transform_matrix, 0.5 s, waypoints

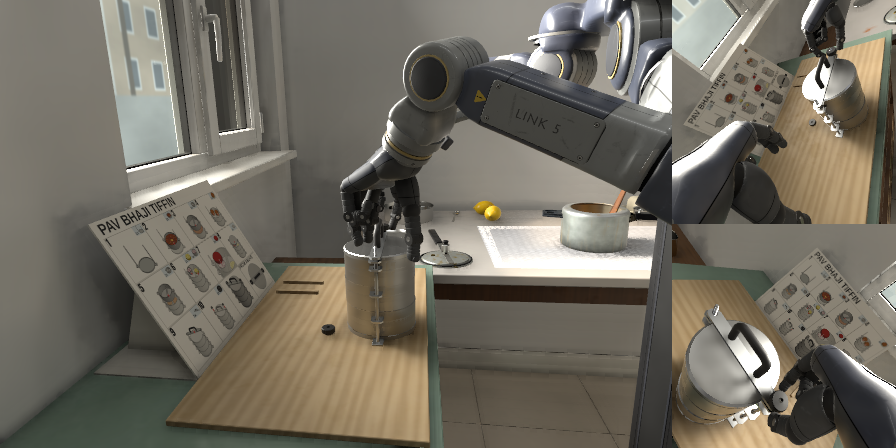R 434 -78 190, 3 1 -100, 91 41 3, 16, tips 14 25 125, 15 67 125, 6 45 70, -10 41 63, -22 41 56. L 401 234 247, 0 0 -100, -71 70 0, 84, tips 15 3 124, 23 -96 125, 7 -97 126, -10 -40 66, -21 -39 60. Base. Camera 354 830 429, 18 -95 -25, -98 -18 -5
right matrix: -0.414 0.910 0.026 0.434 0.910 0.414 0.008 -0.078 -0.004 0.027 -1.000 0.190; gripper: 0.016; thumb: 0.014 0.025 0.125; index: 0.015 0.067 0.125; middle: 0.006 0.045 0.070; ring: -0.010 0.041 0.063; little: -0.022 0.041 0.056
left matrix: -0.702 -0.712 0.003 0.401 -0.712 0.702 -0.002 0.234 -0.001 -0.004 -1.000 0.247; gripper: 0.084; thumb: 0.015 0.003 0.124; index: 0.023 -0.096 0.125; middle: 0.007 -0.097 0.126; ring: -0.010 -0.040 0.066; little: -0.021 -0.039 0.060
base: 0.000 0.000 0.000

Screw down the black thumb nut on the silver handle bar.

right matrix: -0.413 0.911 0.025 0.434 0.911 0.413 0.005 -0.078 -0.006 0.024 -1.000 0.190; gripper: 0.002; thumb: 0.000 0.035 0.124; index: 0.029 0.057 0.124; middle: 0.006 0.045 0.069; little: -0.021 0.041 0.055
left matrix: -0.702 -0.712 0.003 0.400 -0.712 0.702 -0.002 0.234 0.000 -0.004 -1.000 0.246; index: 0.024 -0.096 0.125; middle: 0.007 -0.096 0.126; ring: -0.010 -0.040 0.065
